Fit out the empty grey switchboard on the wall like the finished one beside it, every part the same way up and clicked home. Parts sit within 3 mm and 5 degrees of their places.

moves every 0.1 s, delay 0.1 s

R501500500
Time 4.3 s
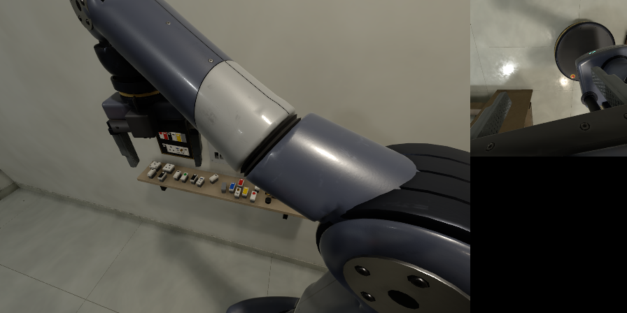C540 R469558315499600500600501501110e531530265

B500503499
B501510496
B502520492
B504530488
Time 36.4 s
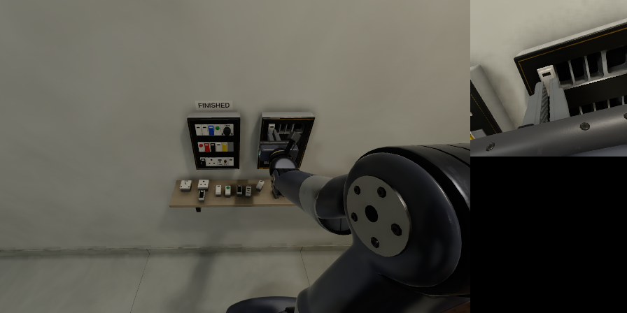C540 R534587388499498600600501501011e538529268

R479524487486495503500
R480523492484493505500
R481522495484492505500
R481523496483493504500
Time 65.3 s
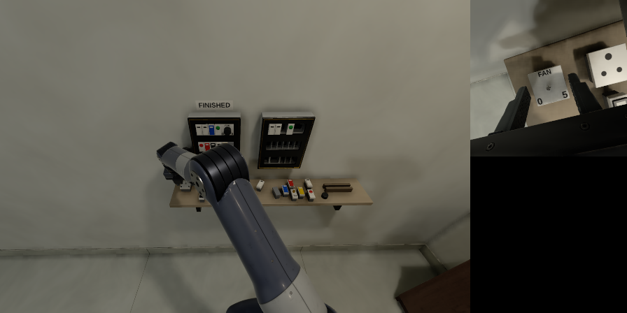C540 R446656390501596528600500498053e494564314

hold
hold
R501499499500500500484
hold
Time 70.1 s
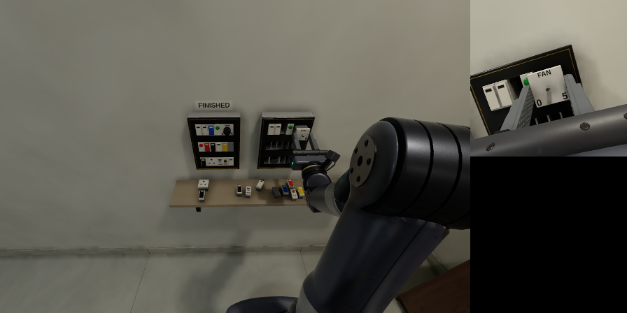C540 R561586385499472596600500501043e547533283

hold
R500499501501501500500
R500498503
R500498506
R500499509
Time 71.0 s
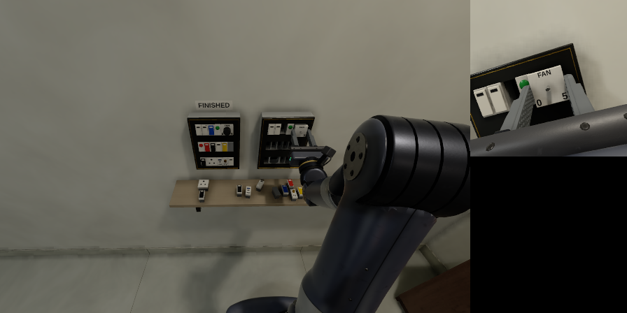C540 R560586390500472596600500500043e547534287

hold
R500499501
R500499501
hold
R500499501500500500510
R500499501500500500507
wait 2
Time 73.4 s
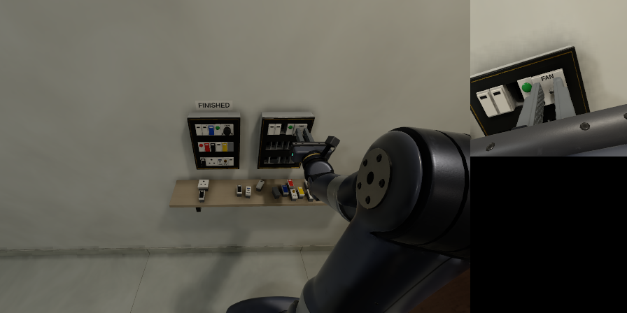C540 R560584389500486599600500500016e544531275

R500500509
R500499510
R500499508
R500500508
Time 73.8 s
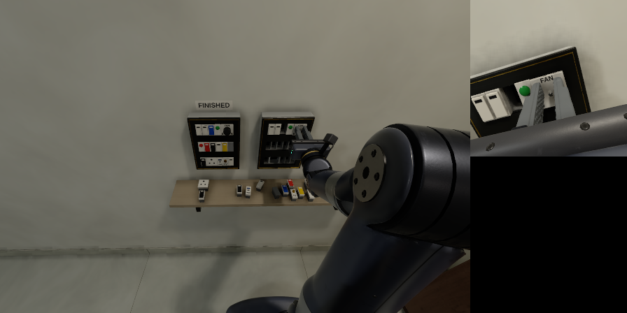C540 R560584392500486599600500500016e544531277

R500500509
R500500511
R500500513
hold
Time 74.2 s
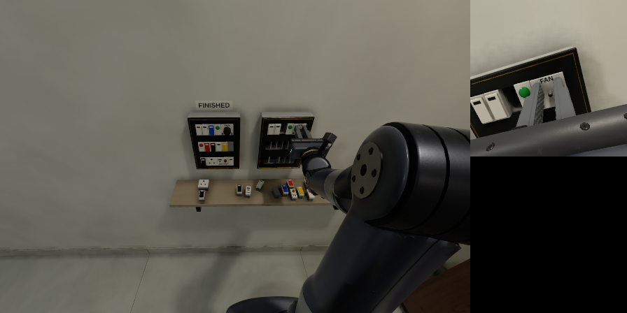C540 R560584394500486599600500500016e545531280

hold
R500500502
R501501491500500500515
R503508479497500500500
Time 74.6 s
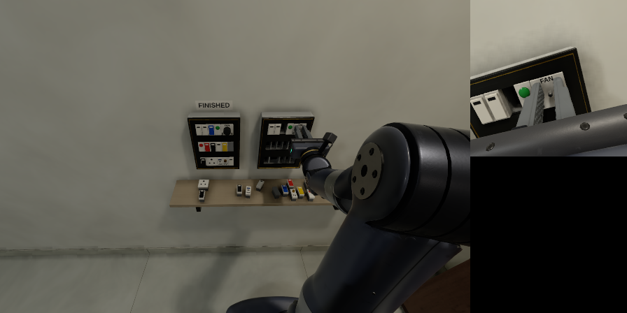C540 R560584393500486599600500500017e544531278

R506515471493501500500
R509520476488503499500
R510523484485506498500
R510523490484508496500
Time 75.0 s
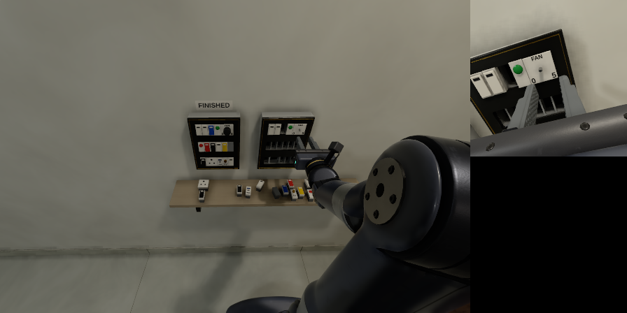C540 R563591383503500600600499497031e543530270

R509522492484509495500
R509522493483508495500
R510525493482507496500
R511526493481506498500
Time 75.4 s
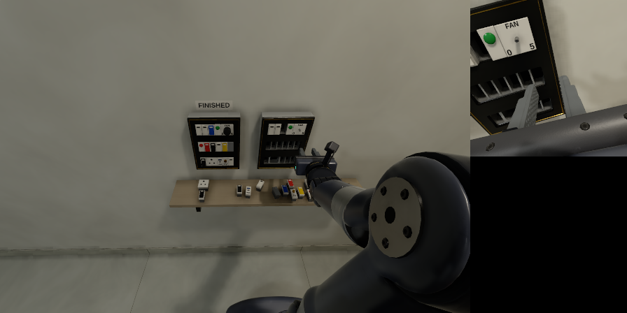C540 R567601379515523596599491486031e541529265

R510526494481504499500
R510524495481503499500
R511524495482503499500
R510520496485503500500
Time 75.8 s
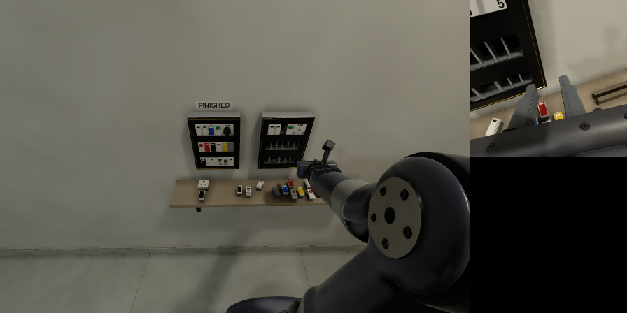C540 R571612377522548585598485484031e541529265

R506515498489502501500
R504512498490500501500
R505511498490500501500
R507516497488500502500
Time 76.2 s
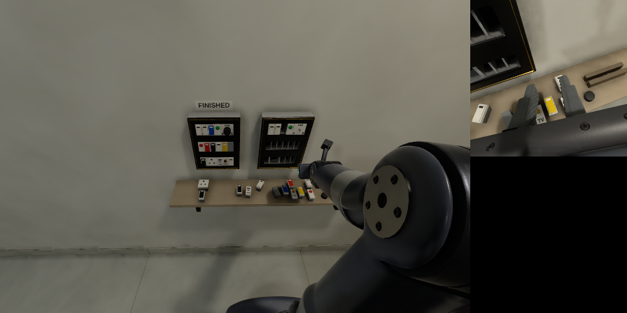C540 R574619376523562575597483485031e542529268

R509522497484501503500
R510524497482501503500
R510524497481500504500
R509523497482499506500
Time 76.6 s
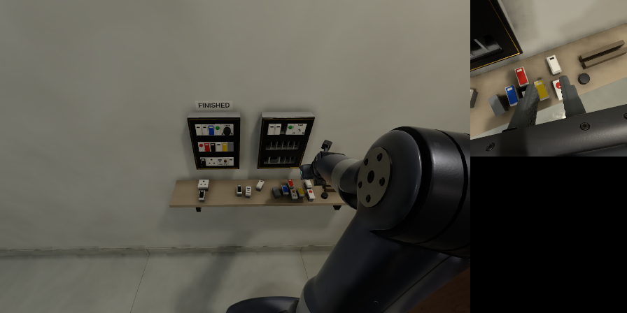C540 R577628375520579558598484488031e544531275

R508522498483498508500
R508521499483498510500
R507521499484498510500
R508524499485499508500
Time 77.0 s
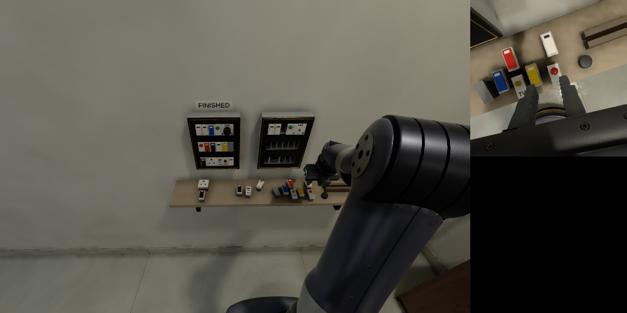C540 R580638374507593536600495494031e550534287

R508527500485500505500
R507526502489500502500
R504523504495500500500
R502513503498500500500
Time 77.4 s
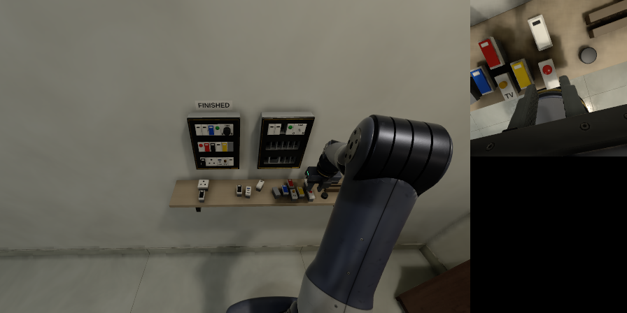C540 R583649375501598518600500495031e556541300

hold
hold
R500500499
hold
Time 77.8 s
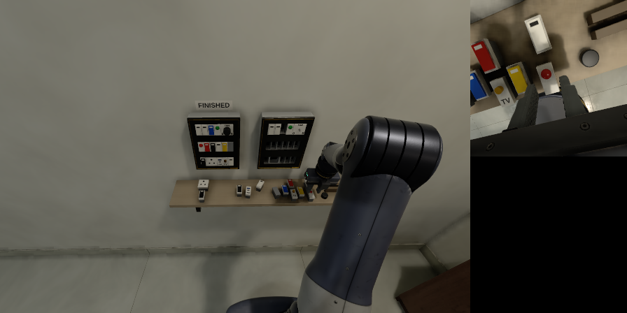C540 R584651376500599517600500495031e557543303

R500504501
R500508502501499500500
R500511502
R500510500
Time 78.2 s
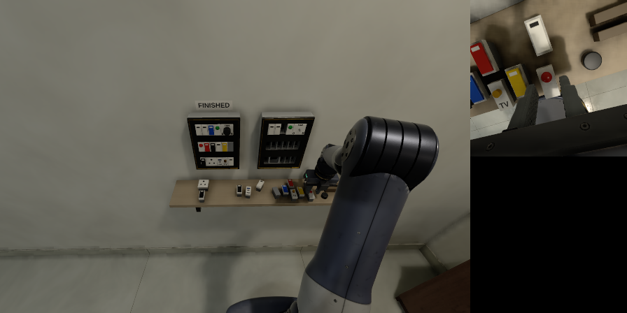C540 R584654376500598517600500496031e558544304

R500508500
R500505499
hold
hold
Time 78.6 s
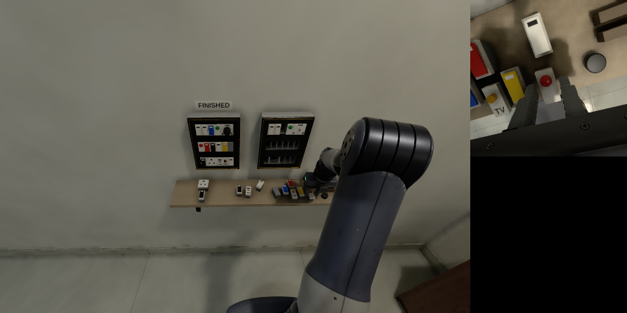C540 R584657376500598518600500496031e558545306

R500499500500500500484
hold
hold
hold
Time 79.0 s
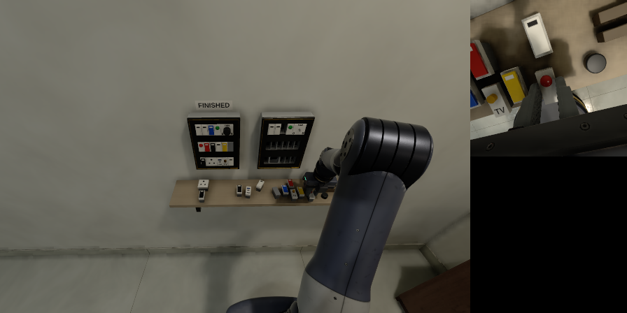C540 R584657376500598517600500496021e558545306

hold
R500500499500500500491
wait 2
R498490498501500500500
R495479497504500500500
R491474497509500499500
R489474498513500497500
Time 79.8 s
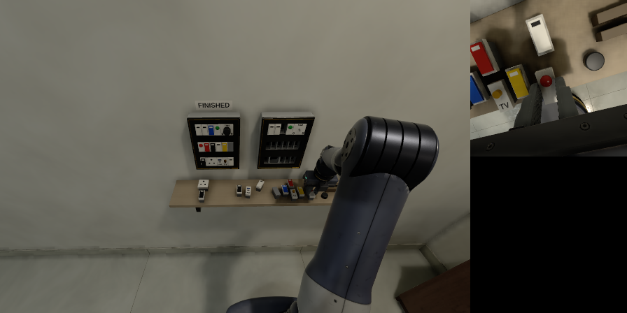C540 R583653376501598520600500496021e557543303

R488477499515501495500
R489481499516502494500
R489483500517502493500
R489483500517501493500
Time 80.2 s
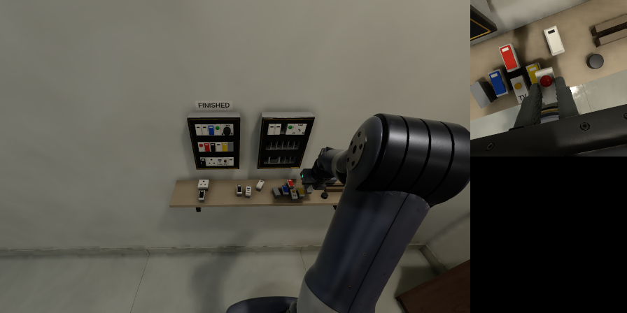C540 R578643376508591540600494494021e551536291

R486482500517501494500
R485481500518501496500
R484481501518500497500
R484481501518499497500
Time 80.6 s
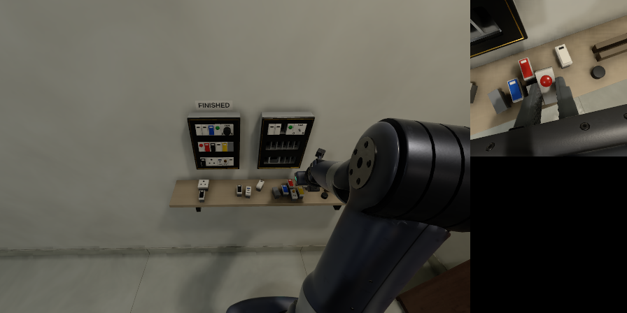C540 R572636376516577562599488489021e546532281

R483482501518499497500
R482482501518498498500
R480481502519498499500
R480481502519498500500
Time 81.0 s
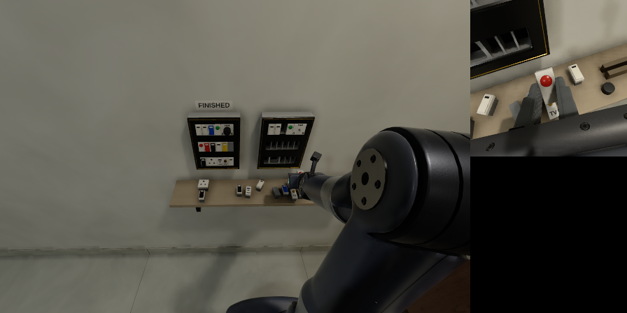C540 R565628376519557580598486487021e543531275

R481481502518497500500
R480482502518496501500
R479482503518496501500
R479482503518496502500
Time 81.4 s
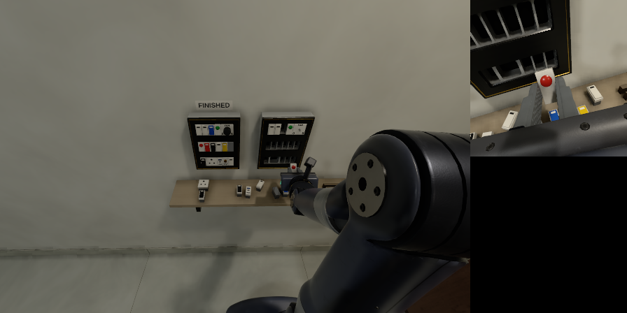C540 R557620377515533593599490487021e541531275

R480483503518495503500
R481484503517494504500
R481485504517493504500
R481486505517493504500
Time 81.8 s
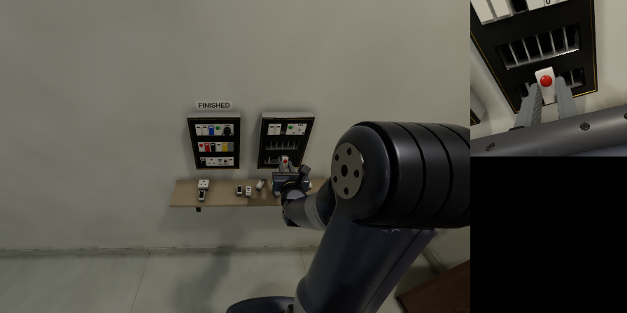C540 R548613378508509599600496492021e541532282

R479486507515494502500
R478486509513497501500
R482488511509499501500
R487492512505499500500
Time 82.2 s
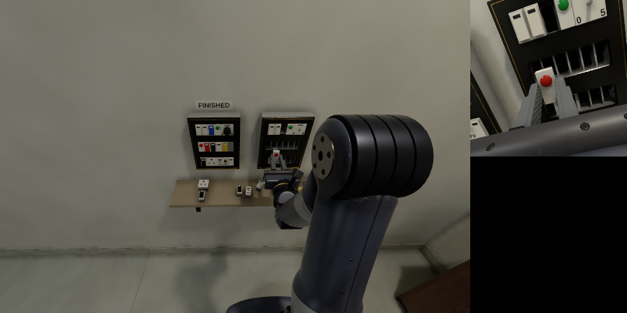C540 R539607382500487599600500500021e539536293

R494496508
R499499502501500500500
hold
hold
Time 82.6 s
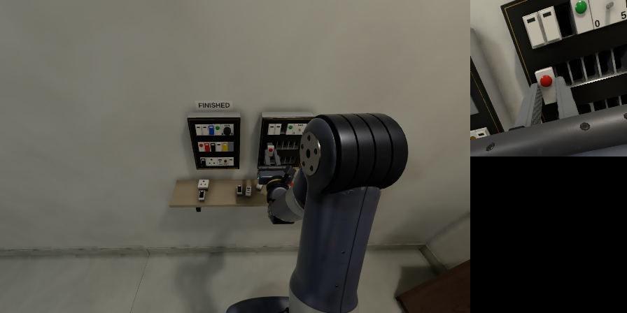C540 R535605385499482598600500501021e537537296

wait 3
R501499500
hold
R501499499
hold
hold
R501501501
R500501502500501500500
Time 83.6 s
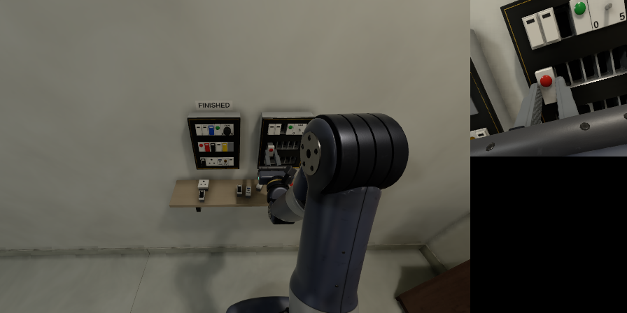C540 R535605385500482598600500501021e537537296

R500501506
R500500509
R501500511
R500499511
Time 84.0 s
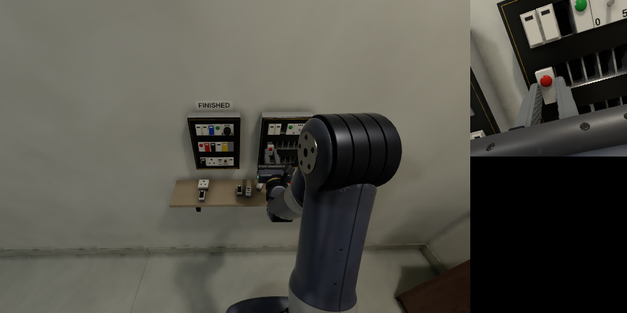C540 R535605387500482598600500500021e537538298

R500499511
R501499511
R501499509
hold
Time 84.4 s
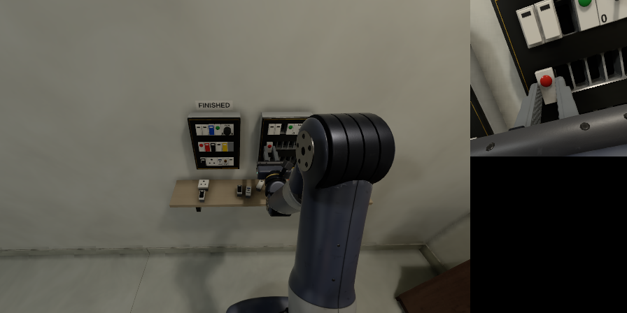C540 R535605392500482598600500500021e537539300

hold
R501499503500500500510
R501499503500500500507
hold
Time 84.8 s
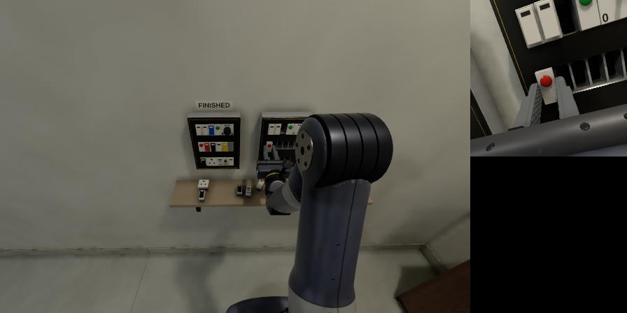C540 R535605393500482598600500500026e537539300

hold
R501501498497500500500
R501504494491500500500
R501506490487500500500
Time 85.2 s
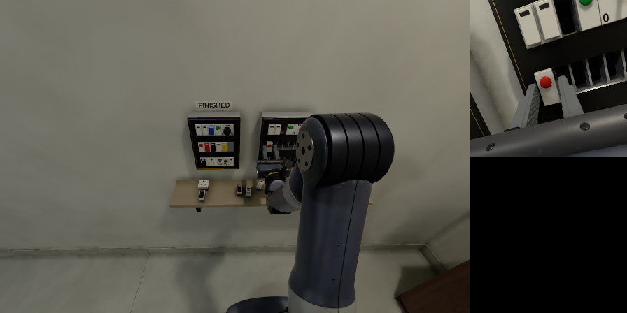C540 R535605393500484599600500500028e537538299

R500506489486500500500
R500505491489500500500
hold
R501501498498500500500
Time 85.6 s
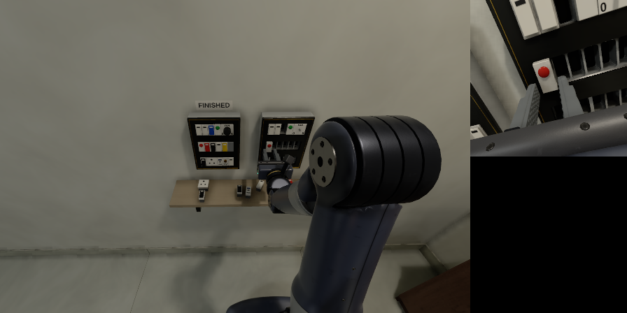C540 R535608389500502600600501500028e537534288

hold
R501499500500500500472
hold
R500500500
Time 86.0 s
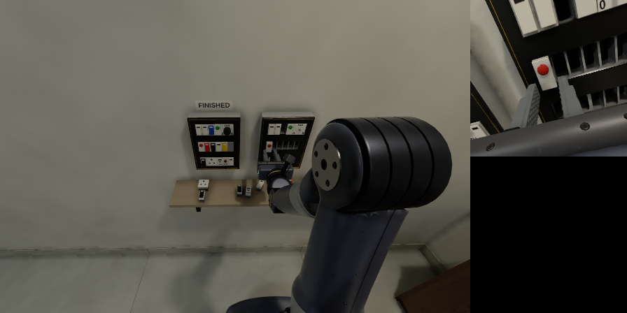C540 R535608389500503600600501500026e538533287

hold
hold
hold
R501499502
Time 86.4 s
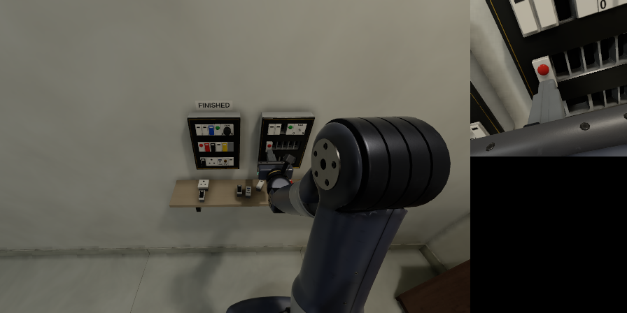C540 R535608389500503600600501500000e537534287

R501499506
R500500509
R500500509
R500499508
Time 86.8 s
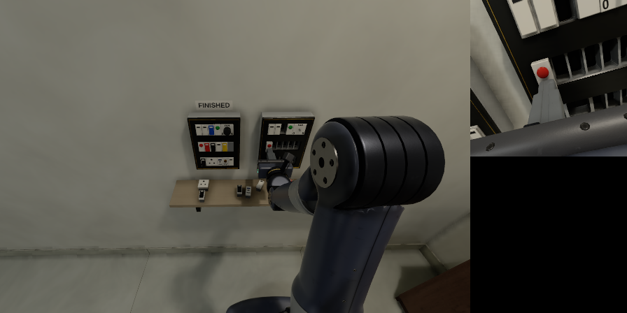C540 R535608391500503600600501500000e537534289

R500498512
R500498514
R500498514
R500499512
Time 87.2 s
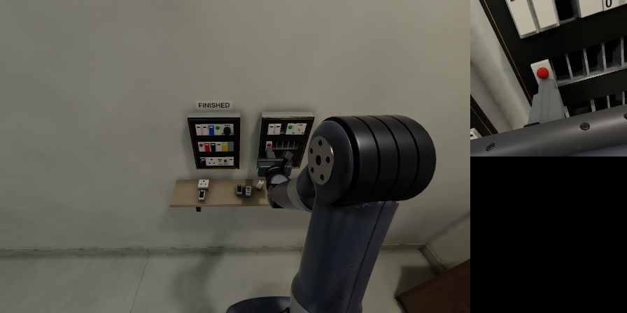C540 R535608393500503600600501500000e537535291

hold
hold
R501499501
R501500490499500500531
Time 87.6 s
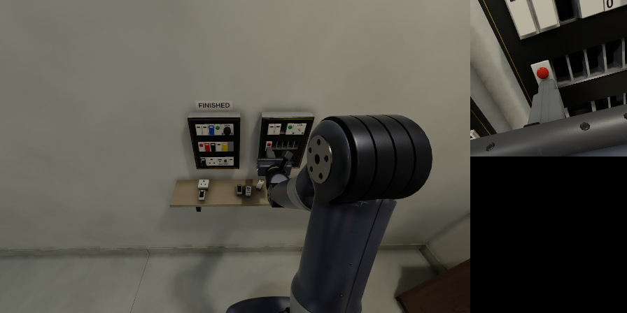C540 R535608394500503600600501500000e537535292

R500504478496501501500
R499509473493502503500
R499512479490500506500
R499513486487497509500
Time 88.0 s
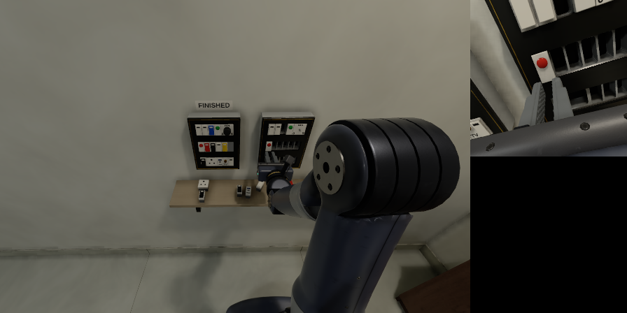C540 R535610386501508600600503499017e537533284

R499514491486496510500
R499515494485496510500
R498517496485498509500
R499518497484500508500
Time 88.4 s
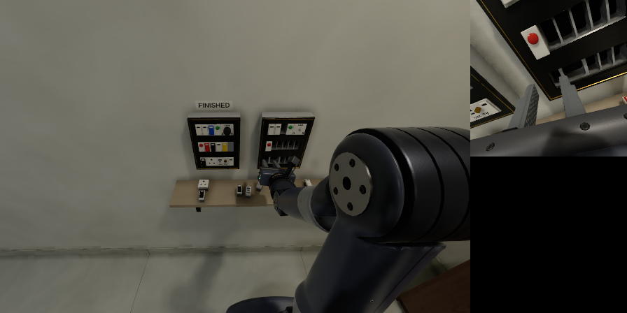C540 R534616382493528596599517502031e539531277

R498519499483502507500
R498520500483503505500
R497521502482504504500
R498521503483505502500
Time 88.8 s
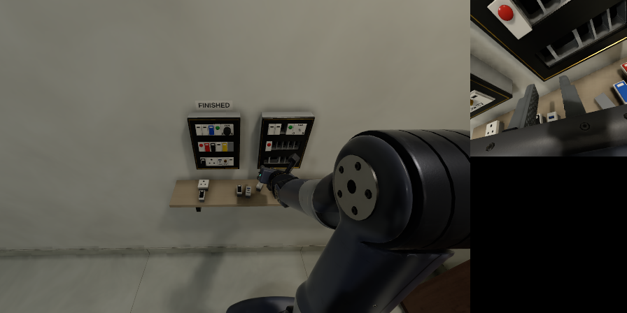C540 R533625381491549587596527495031e539531276

R499520504483507500500
R498521505484507498500
R497521506485509497500
R498520507487510494500
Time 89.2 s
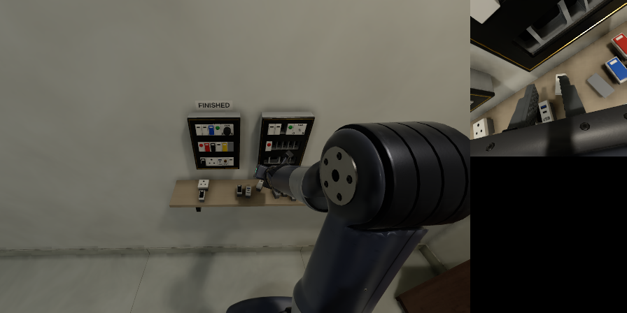C540 R532634383498569572595525479031e537532282

R499517507490511491500
R500515507492512490500
R500515508493511491500
R499517509493509493500
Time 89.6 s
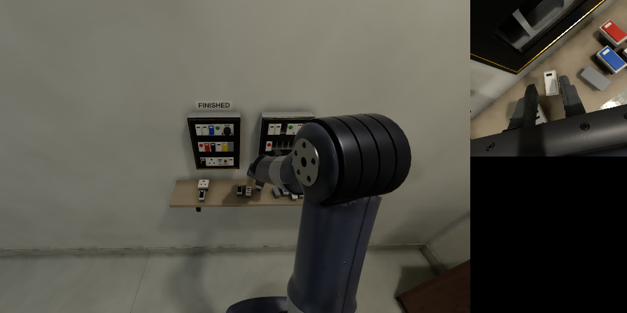C540 R531642386517579559592509461031e532536293

R499518508494505497500
R500516507496503500500
R501509504
hold
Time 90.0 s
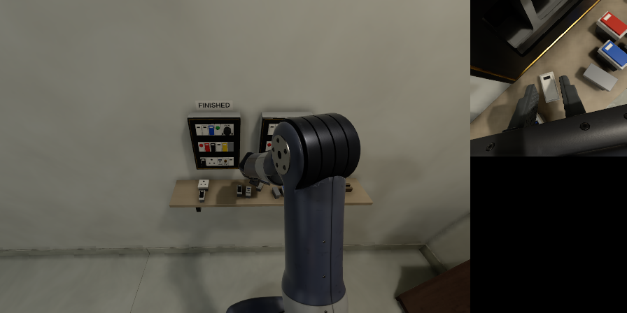C540 R531649390527583549588500452031e529541303

R500500499
hold
R500501499
R498505498497501502500
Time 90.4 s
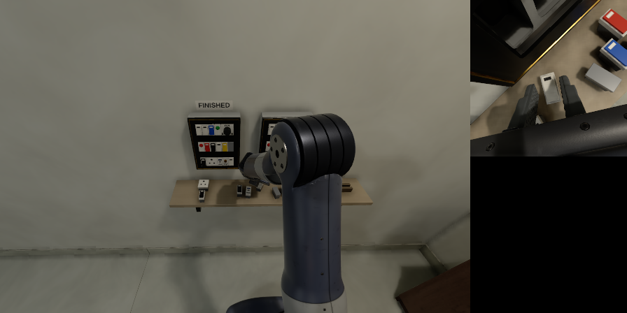C540 R531650390527583549587500452031e528541304

R496509496494501503500
R497511497495501503500
R499511498
R501508499500500500500
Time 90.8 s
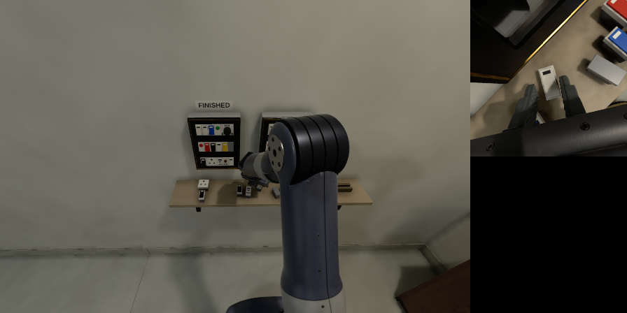C540 R529654389524587543587500450031e528543306

R501504499
hold
hold
R501500499500500500484
hold
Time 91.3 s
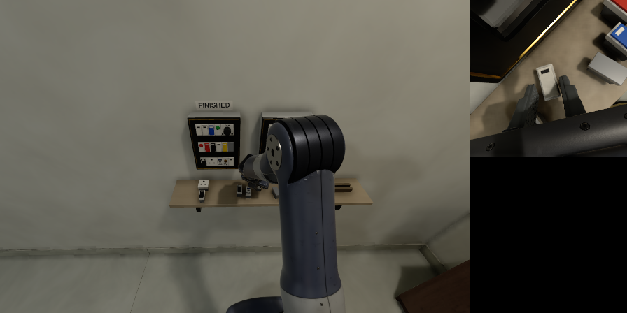C540 R530656389525587543587500450031e528544307

hold
R500499500
hold
R500499499500500500492
hold
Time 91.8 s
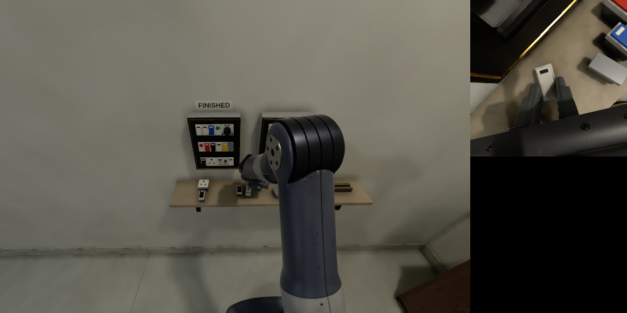C540 R530656389525587543587500450021e528544307

hold
R501499500
R501498499
R502491494503499500500
R503483488506498500500
R504478487509496501500
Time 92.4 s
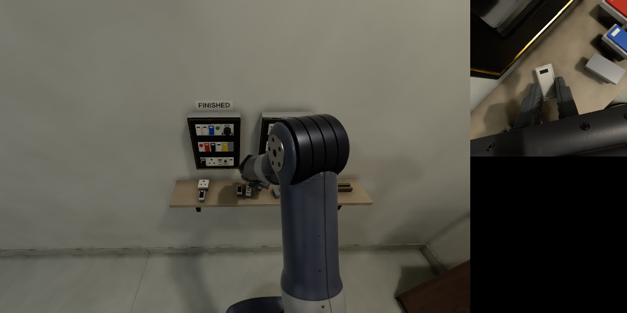C540 R530654388524585546587501451021e528543305

R504479489511494504500
R504483490511491509500
R505486492510489512500
R506486494510489512500
